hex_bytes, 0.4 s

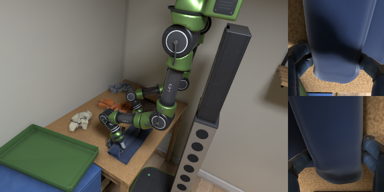R 70 918 1071, 3 100 -2, -87 4 49, 45, tips 0 -33 145, 12 30 146, -12 30 147. L -52 919 829, 3 100 -2, 87 -4 -49, 40, tips 0 28 145, 12 -30 146, -12 -27 146. Base. Camera 939, 7 52 85, 99 -13 0

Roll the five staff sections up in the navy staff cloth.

80384980380D7E77FEA918007F480C8008158028008128048027B98077DB7F97FCB4E80080C8028007F38098007FA814800800800
